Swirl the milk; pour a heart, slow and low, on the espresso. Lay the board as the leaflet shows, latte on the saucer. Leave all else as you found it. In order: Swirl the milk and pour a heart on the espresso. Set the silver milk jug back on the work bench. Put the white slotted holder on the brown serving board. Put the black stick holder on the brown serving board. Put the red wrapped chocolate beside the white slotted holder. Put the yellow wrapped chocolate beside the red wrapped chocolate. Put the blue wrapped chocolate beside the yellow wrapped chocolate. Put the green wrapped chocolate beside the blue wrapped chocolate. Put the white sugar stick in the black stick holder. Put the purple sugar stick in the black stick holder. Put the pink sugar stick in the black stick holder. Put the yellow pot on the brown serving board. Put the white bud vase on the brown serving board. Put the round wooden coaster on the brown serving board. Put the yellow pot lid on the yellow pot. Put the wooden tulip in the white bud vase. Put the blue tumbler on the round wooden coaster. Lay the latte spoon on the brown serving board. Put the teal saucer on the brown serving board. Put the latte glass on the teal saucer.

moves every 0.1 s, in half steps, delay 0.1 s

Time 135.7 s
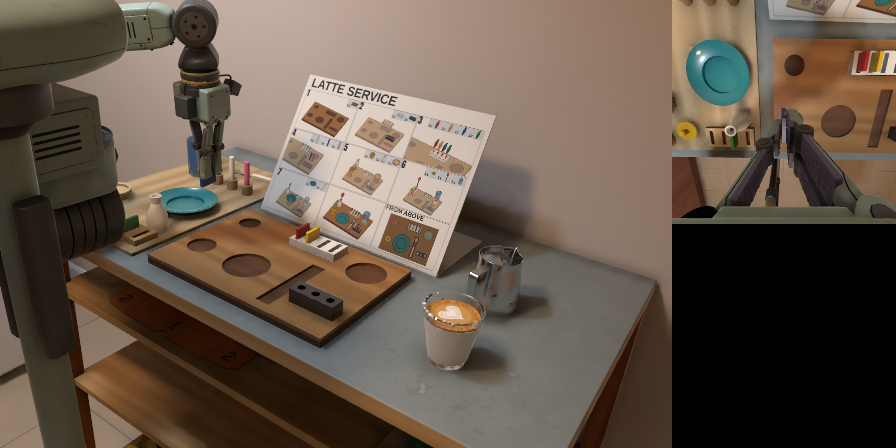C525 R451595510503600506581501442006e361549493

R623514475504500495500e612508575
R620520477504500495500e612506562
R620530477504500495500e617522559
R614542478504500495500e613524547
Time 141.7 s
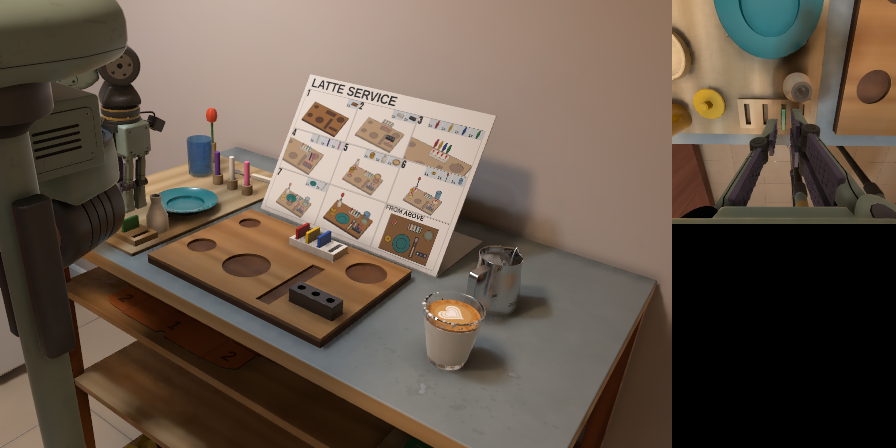C525 R411613511500600500581500442016e335565464

R500500500500510500500
R500498500500520500500
R501496502500540500500
R500496500500558500500e501502502
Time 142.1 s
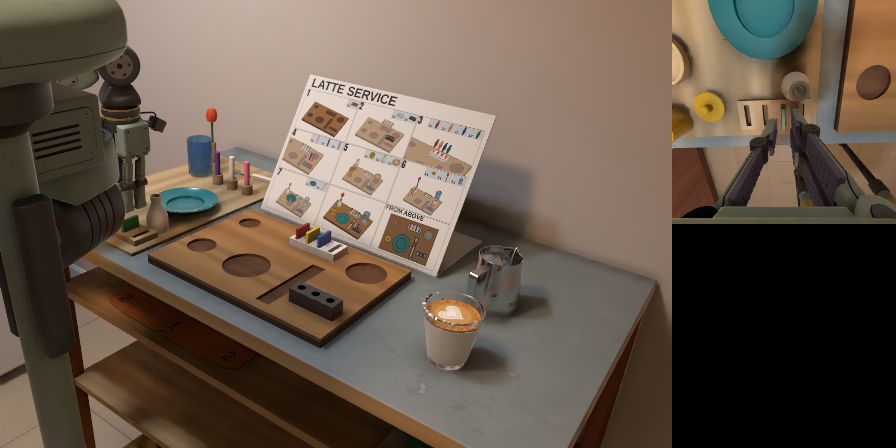C525 R411613511500600500577500436016e335566465

R500498500500568500500e500492496
R500498500500572500500
R500498500500576500500e501502502
R500498500500578500500e502494499
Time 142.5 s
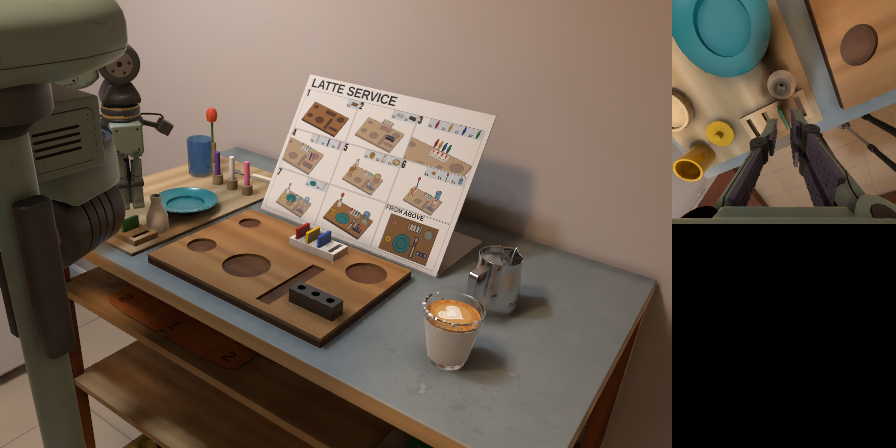C525 R411612511500600500541500409016e335566465

R498496501500578500500e502494499
R500496500500578500500e500490496
R500498500500576500500e500500500
R499498498500578500500e500510504
